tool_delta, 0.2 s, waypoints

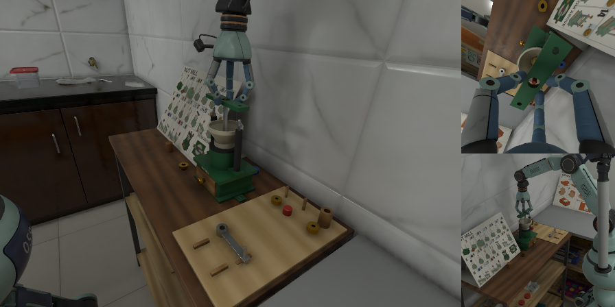R 1 143 581, -3 100 -3, 83 4 56, 32, tips 0 -30 147, 16 13 144, -18 13 144. Base. Camera 394, 2 45 89, 100 -4 0

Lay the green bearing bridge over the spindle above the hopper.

R500501515500500500485t500511496i497494498m503495498
